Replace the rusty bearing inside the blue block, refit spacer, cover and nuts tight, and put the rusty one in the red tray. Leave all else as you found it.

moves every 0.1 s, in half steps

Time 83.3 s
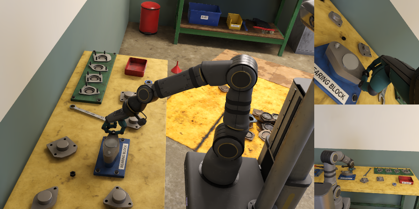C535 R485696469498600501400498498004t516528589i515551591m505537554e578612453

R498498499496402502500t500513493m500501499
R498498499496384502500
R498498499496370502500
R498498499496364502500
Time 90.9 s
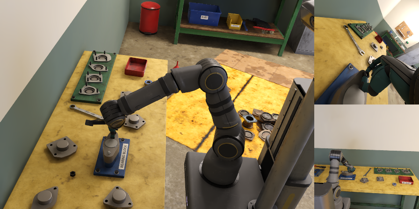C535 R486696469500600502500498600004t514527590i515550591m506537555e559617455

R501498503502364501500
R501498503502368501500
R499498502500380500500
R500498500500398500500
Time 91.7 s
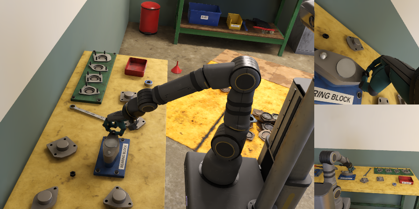C535 R485696469497600501406497535004t515528589i515551591m505538553e580612451

R502500501499440502500
R500500500499440502500
R500500500497434501500
R498498499497428501500
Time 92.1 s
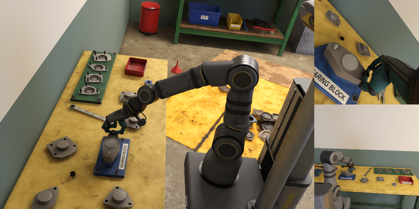C535 R485696469497600501400497502004t515528589i515551591m505538553e579612453

R498498499497410501500
R498498499497392501500
R498498499497374501500
R498498499496366502500
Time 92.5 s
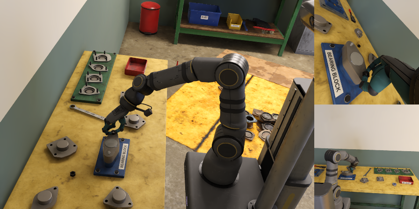C535 R485696469498600500410498456004t515528589i515551591m505538553e570614457

R498498499496362502500
R498498499497362501500
R499498497498362499500
R499498497498364499500
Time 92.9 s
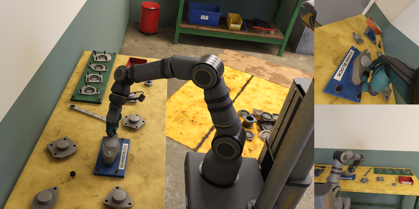C535 R484695469498600497476497403004t514528589i515551591m505538553e554621465

R501498498498364499500
R501498498498364499500
R501498498500364500500
R501498498500366500500
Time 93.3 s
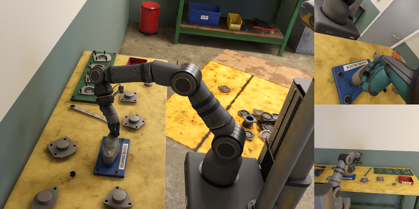C535 R485695468501600497552497414004t514528589i515551591m505538553e540632468

R503498499500396500500
R502498501500438500500
hold
hold
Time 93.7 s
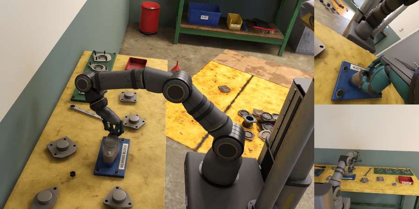C535 R485695468502600498584497446004t514528589i515551591m505538553e535637465

hold
Rt502512494i503485491
R500496500500502500500t501506498i502493497
Rt500499500i500499500
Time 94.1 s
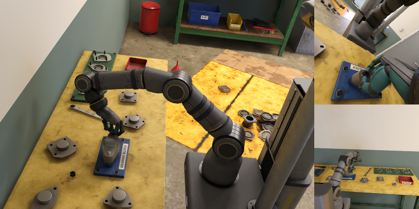C535 R485695468502600498584497446005t514527590i516551592m505538553e535637465

R499494502500510500500i499501500
R501496503500548500500t500499499i499502499
R499496502500590500500t500498499
R501496503500624500500t500496499i500503499
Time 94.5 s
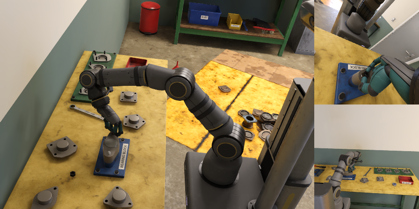C535 R485695468502600498565497424009t514524589i515554591m505538553e537635467

R499496502498638499500t499493502i499506500m500499504
R499496504498642499500t500494501i499507500m500500505
R499498504497642501500t500498501i499503500m500500505
R501498506500642500500m500500505
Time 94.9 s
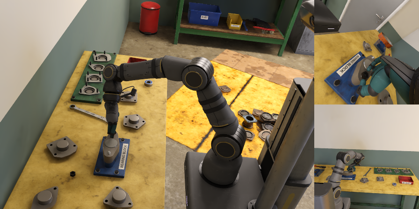C535 R484695468499600497490497401017t514519590i514560591m505537558e550624467

R501498503500642500500i500499500m500499504
R502498504500642500500t500501500
R502500504500640500500
R502500504500638500500m500500501
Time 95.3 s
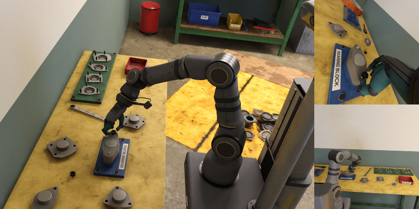C535 R485694469498600498421497438015t514520591i514559591m505536562e566615460

R503502502500632500500
R503500502500616500500
R502498501501596503500
R499498502501580503500
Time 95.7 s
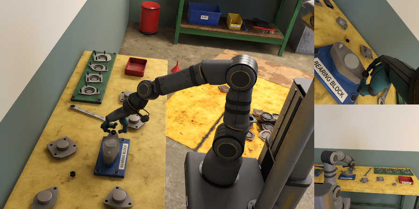C535 R486695469498600500400498493015t514520591i514559591m505536562e578612453

R497498501501570503500
R497498501499566502500
R498498499499566502500
R500498500500572500500
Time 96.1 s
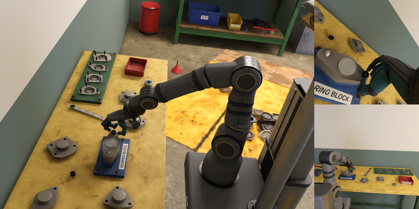C535 R486695469497600501405497531015t514520591i514559591m505536562e581612451

R499498502500582500500
R498498503502602501500
R498496503502620501500
R497496501503634502500
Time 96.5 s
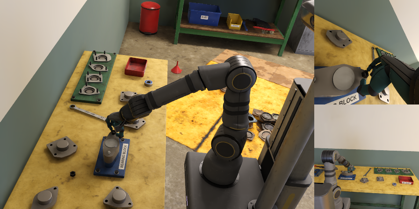C535 R486695469499600502433498574015t514520591i514559591m505536562e576612452

R497496501502640501500
R498500499502644501500
R501502498500644500500
R501504498501642498500e382562524
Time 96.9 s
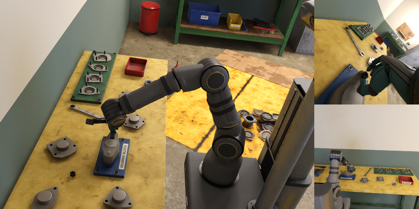C535 R485694468500600502517498598015t514520591i514559591m505536562e557618456

R501504498501642498500
R500504500501642498500
R500502500501632498500
R500500500501592498500e451544502
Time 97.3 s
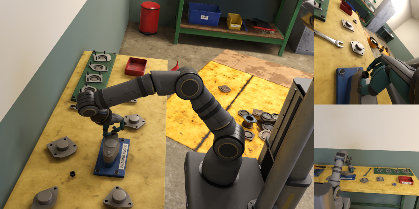C535 R485695468502600502582497557015t514520591i514559591m505536562e541629459

hold
hold
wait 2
Rt500503500i500497500
Rt501505500i501495500
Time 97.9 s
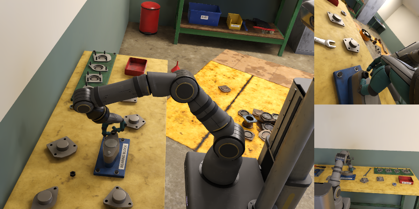C535 R486695468503600502588497547014t514521591i514558591m505536562e538631459

hold
Ri500495500
Ri500495500
Rt499497500i500495500
